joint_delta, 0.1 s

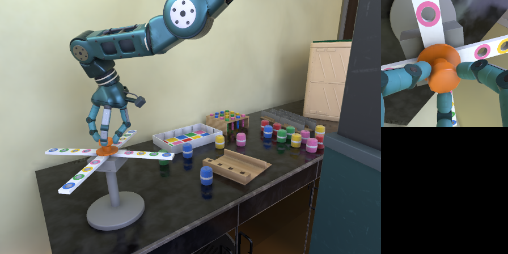R joints -57 42 44 -21 -99 -58, 362 426 236, -11 24 -96, -40 88 26, 33, tips 0 -26 151, 21 12 151, -21 12 151. Torso joints 827. Base. Camera -312 374 475, 91 -26 -32, -29 -96 -4

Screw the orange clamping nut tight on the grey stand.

R501511480578429755485t500508497i492495496m507497497 B500500500
